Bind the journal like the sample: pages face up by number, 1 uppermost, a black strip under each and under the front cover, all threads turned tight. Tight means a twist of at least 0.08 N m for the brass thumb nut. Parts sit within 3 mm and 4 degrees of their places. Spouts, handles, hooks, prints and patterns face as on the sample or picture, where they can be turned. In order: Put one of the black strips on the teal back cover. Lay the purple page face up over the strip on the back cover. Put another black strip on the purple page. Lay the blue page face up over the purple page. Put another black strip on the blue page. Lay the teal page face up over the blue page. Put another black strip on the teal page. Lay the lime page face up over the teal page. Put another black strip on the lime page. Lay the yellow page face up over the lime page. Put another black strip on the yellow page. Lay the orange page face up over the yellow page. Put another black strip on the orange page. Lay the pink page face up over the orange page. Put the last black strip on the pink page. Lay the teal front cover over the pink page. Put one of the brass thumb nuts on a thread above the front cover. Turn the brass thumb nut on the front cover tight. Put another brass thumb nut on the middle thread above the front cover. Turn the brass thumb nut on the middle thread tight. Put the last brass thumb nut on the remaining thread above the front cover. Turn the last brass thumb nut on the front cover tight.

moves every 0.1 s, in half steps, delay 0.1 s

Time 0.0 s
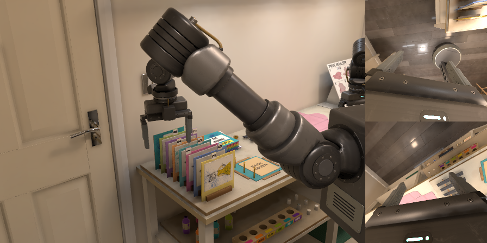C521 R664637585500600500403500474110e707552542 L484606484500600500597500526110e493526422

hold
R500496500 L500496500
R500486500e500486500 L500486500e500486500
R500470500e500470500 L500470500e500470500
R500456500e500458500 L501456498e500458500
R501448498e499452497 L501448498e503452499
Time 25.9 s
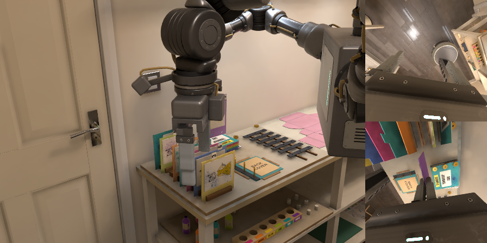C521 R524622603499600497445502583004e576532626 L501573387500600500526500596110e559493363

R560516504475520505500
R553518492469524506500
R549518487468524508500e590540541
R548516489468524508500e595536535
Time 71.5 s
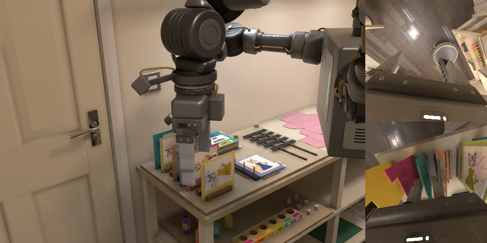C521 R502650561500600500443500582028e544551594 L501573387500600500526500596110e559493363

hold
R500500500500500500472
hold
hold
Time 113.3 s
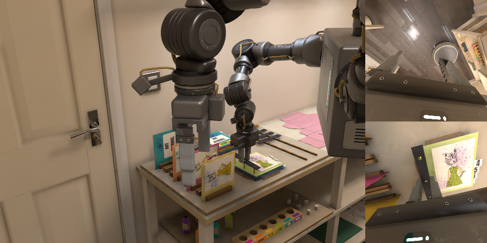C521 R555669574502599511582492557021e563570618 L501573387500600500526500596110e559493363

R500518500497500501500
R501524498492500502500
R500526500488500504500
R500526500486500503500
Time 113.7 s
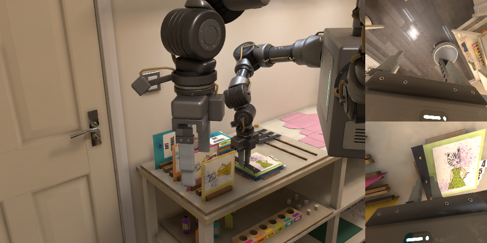C521 R555673574502600508582494557021e565573620 L501573387500600500526500596110e559493363

R499522502486500503500e541524525
R499514502
R500506500494500501500
hold
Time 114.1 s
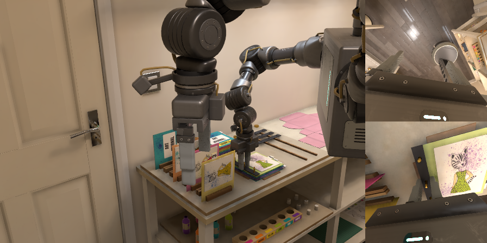C521 R555677575500600500582500557021e572577625 L501573387500600500526500596110e559493363

R502500501500500500500
R500500500
R500500500
R500500500500500500510
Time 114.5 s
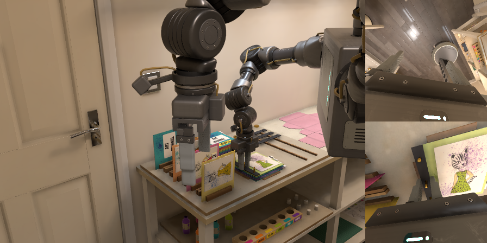C521 R555677575500600500582500557021e573578625 L501573387500600500526500596110e559493363

R500500500500500500507
hold
hold
R502498501
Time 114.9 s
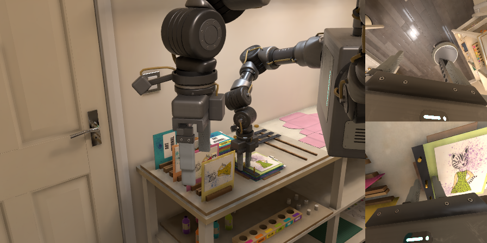C521 R555677575500600500582500557028e573578625 L501573387500600500526500596110e559493363

R502488501
R500474500
R496454495500494500500
R491438489500488500500
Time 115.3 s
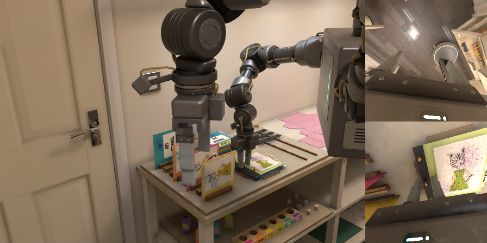C521 R555673575500600500582500558028e573576625 L501573387500600500526500596110e559493363

R483432479500476500500
R477434473500466500500
R474436468500462500500e460446473
R470436465500460500500e453426466
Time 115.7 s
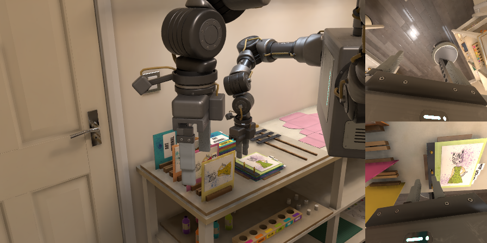C521 R551660570499600500570501572028e568567624 L501573387500600500526500596110e559493363

R471438464501458498500e454426462
R473438465501458498500
R473438465500460500500
R473440465500460500500e475440466
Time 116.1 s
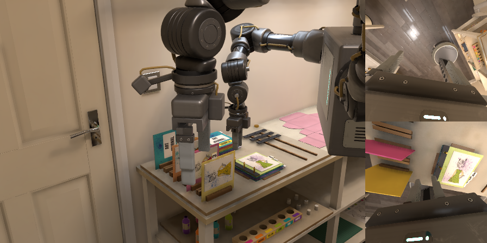C521 R545647563500600500546500589028e560554617 L501573387500600500526500596110e559492363

R472442467500460500500e477428463
R470450465500460500500e478438461
R470462463500460500500
R468476462498458499500
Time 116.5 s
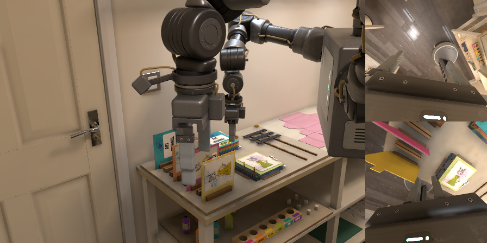C521 R539636556500600500519500598028e555541609 L501573387500600500526500596110e559493363

R468488462498458499500
R465494462500460500500
R468498462500460500500
R466498460500460500500
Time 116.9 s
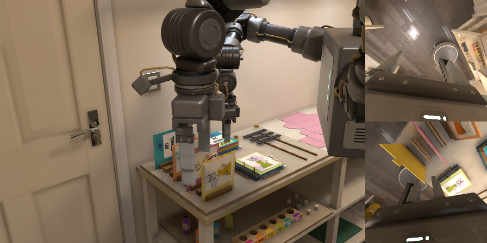C521 R532633548500600500489500599028e550538601 L501573387500600500526500596110e559493363

R467500459500460500500
R467500459499458502500
R470500463499460502500
R470502465500464500500
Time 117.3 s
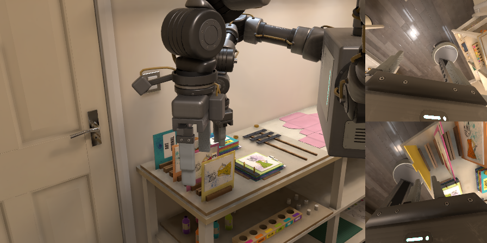C521 R526633539500600500461500592028e545538593 L501573387500600500526500596110e559493363

R476510472500470500500
R483518479500478500500e487504472
R491520489499488502500
R496516495
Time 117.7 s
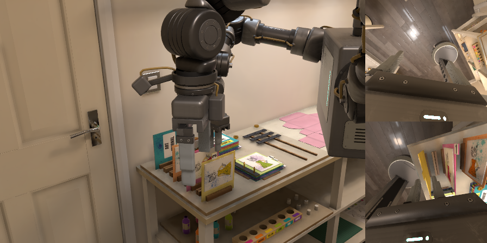C521 R521636534501600500444500583028e541539585 L501573387500600500526500596110e559493363

R500510500
R502504501500500500500
hold
hold
R500508500
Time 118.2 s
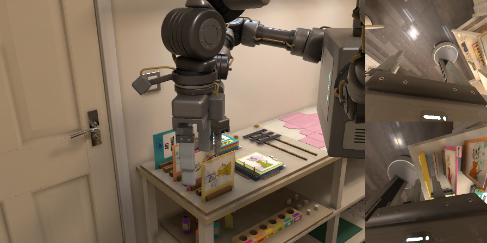C521 R521637534500600500443500582028e541540585 L501573387500600500526500596110e559493363

R500520500
R502540501
R500552500
R500552500
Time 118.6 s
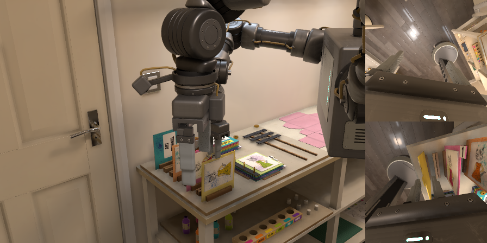C521 R521643534500600500443500582028e540543584 L501573387500600500526500596110e559493363

R498540499
R500524500
hold
R502500501
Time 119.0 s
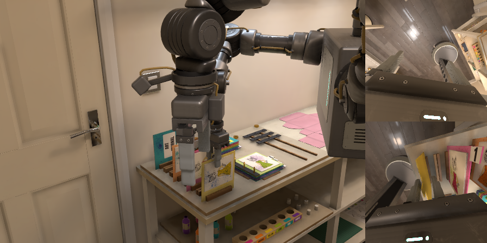C521 R521650534500600500443500582028e539550583 L501573387500600500526500596110e559493363

R502500501500500500472
hold
hold
hold
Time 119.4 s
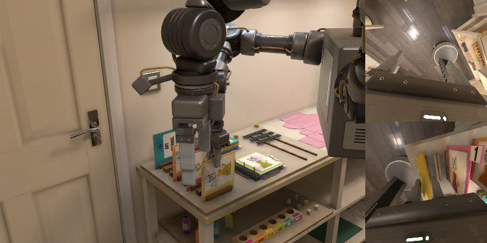C521 R521650534500600500443500582018e539550584 L501573387500600500526500596110e559493363

hold
hold
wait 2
R500490500
R500476500
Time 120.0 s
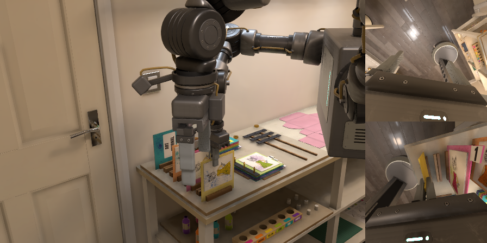C521 R521650534500600500443500582004e539550584 L501573387500600500526500596110e559493363

R500454500
R502438501
R507426504
R513420509501500498500
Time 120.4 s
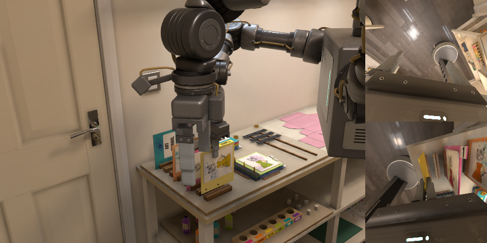C521 R521640534500600499443500582004e540544585 L501573387500600500526500596110e559493363

R532418521502500497500e526432522
R549422535503500495500e534432532
R567438547503500495500
R580456556503500495500
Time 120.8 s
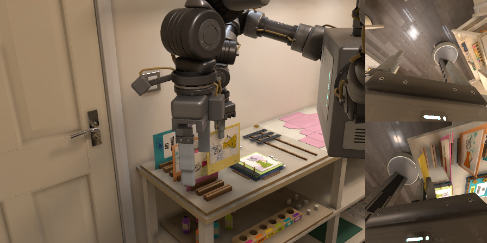C521 R528624539502600501443500582004e545531589 L501573387500600500526500596110e559493363

R592478564504500493500
R594492568504500493500
R592500567502502494500
R585504567499504494500e559502571
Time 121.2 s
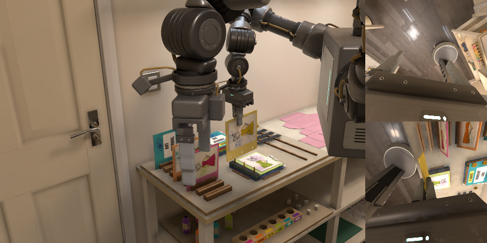C521 R546620552505600504443500582004e554526602 L501573387500600500526500596110e559493363

R569510563492508497500e571512581
R549514560486514500500
R530518556478520504500
R515520553471522507500
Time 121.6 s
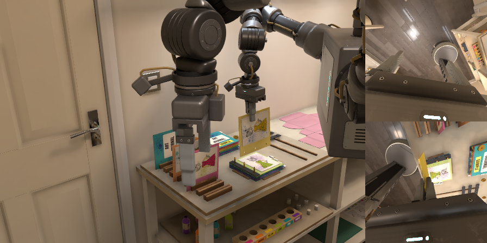C521 R559621564506600496449506586004e569528619 L501573387500600500526500596110e559493363

R506520552470524509500
R503518550470526509500
R503518550470526509500
R503518550469526510500
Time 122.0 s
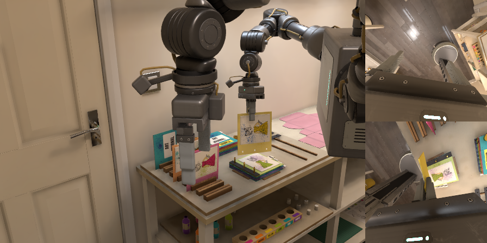C521 R560626575497597474464523590004e595541638 L501573387500600500526500596110e559493363

R503518550469526510500
R504518551470526509500
R503518553470524509500
R501518552470524509500
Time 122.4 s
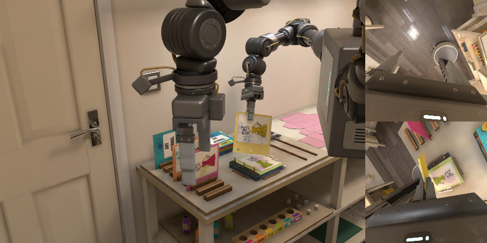C521 R561629586485588455479541589004e622553644 L501573387500600500526500596110e559493363

R501516552470526509500
R503516550469526510500
R504518544469526510500
R508522534470526509500
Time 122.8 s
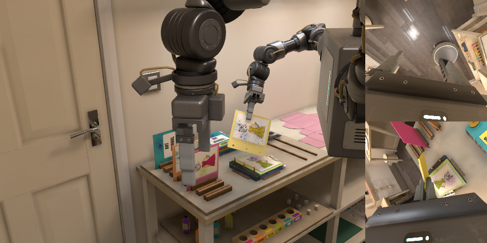C521 R561633596469575441490559580004e640559644 L501573387500600500526500596110e559493363

R513526521470526509500
R517530504470526509500
R519534493469526510500
R521534490469526510500
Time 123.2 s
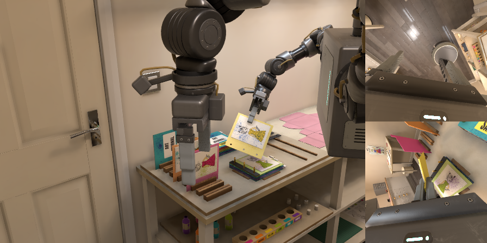C521 R564639599454559434500575567004e650562642 L501573387500600500526500596110e559493363

R523534491470526509500
R523536491470526509500
R523536491469526510500
R523534491469526510500e451528508
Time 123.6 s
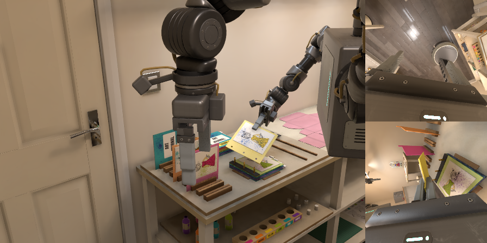C521 R569646597438541433505587548004e652563641 L501573387500600500526500596110e559493363

R523534491469526510500e443548505
R522532493469524510500e458570498
R522536493469526510500e466592489
R526542491469526510500
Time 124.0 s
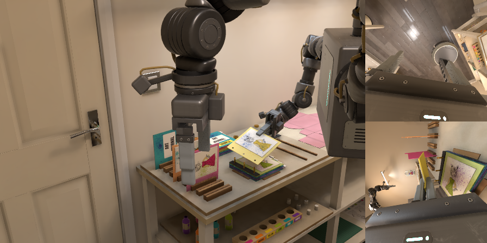C521 R573652596426524437506595530004e643570642 L501573387500600500526500596110e559493363

R522540493476520508500
R511532498488510504500e495564482
R503524499496504502500e501536488
R501518498
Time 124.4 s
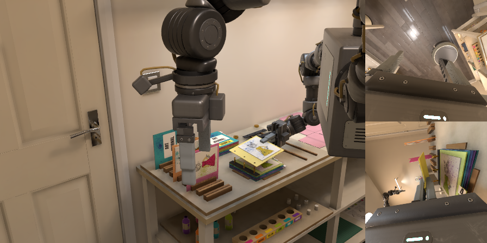C521 R576660595419512443504599515004e639588639 L501573387500600500526500596110e559493363

R498510499
hold
hold
hold
R500502500499500502500
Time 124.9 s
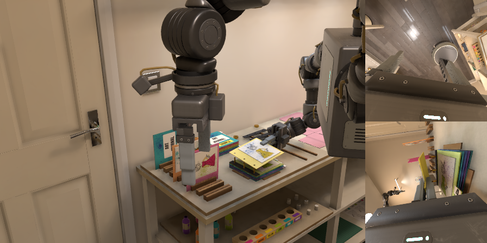C521 R576662595418512444504599515004e639591638 L501573387500600500526500596110e559493363

R499504497
R499506497
R499508497
R500510500
